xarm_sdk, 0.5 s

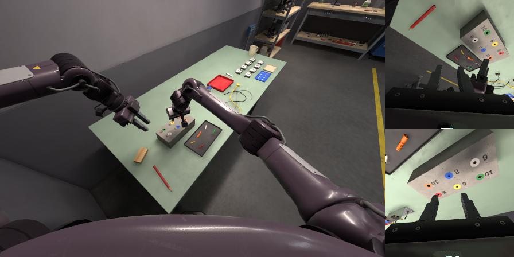R 628 102 160, 38 18 -91, -44 90 0, 45. L 478 211 272, 0 -49 -87, 100 4 -2, 30. Camera 133 4 695, 62 1 -79, 2 -100 0
right.set_servo_cartesian([628.3, 101.6, 160.3, -179.8, 24.8, -153.9])
right.set_gripper_position(349)
left.set_servo_cartesian([478.5, 210.5, 272.3, -178.8, 29.3, 92.9])
left.set_gripper_position(231)

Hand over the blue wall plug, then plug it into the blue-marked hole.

finish()
